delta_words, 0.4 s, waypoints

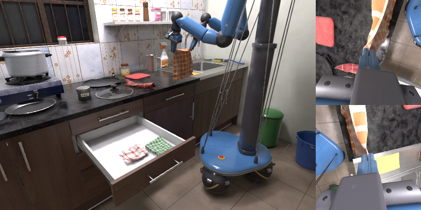R 260 133 1513, -40 91 12, -63 -37 69, 2. L 104 133 1370, -8 90 42, 63 37 -68, 2. Base. Camera 1182, -1 37 93, 100 4 0

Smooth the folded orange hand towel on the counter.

R down 3 away 2 close 1 L down 3 away 3 tipaway 0 close 2 B500500500
